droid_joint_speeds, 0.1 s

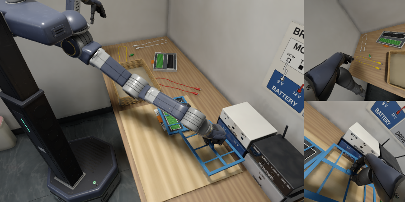R joints 85 59 35 38 6 -75 -68, 124 -817 93, 2 -3 -100, 74 -68 4, 7, tips 14 36 124, 24 57 126, 6 58 125, -10 41 58, -21 41 53. L joints -49 65 24 99 -45 -115 -5, 487 23 357, 0 0 -100, -100 0 0, 96, tips 15 12 123, 21 -106 124, 4 -106 125, -13 -107 122, -28 -104 102. Torso joints 617. Base. Camera -442 -833 804, 65 34 -68, 46 -89 0

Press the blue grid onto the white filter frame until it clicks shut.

[-0.09, -0.07, 0.00, 0.21, 0.00, -0.08, 0.04, 1.00, 0.000, 0.000, 0.000, 0.000, 0.000, 0.000, 0.000, 0.000, 0.000, 0.000, 0.000, 0.000, 0.000, 0.000, 0.000, 0.06, 0.00, 0.06, -0.01, 0.05, 0.03, -0.04, 0.00, 0.000, 0.000, 0.000, 0.000, 0.000, 0.000, 0.000, 0.000, 0.000, 0.000, 0.000, 0.000, 0.000, 0.000, 0.000, 0.000, 0.076, 0.085, 0.00]
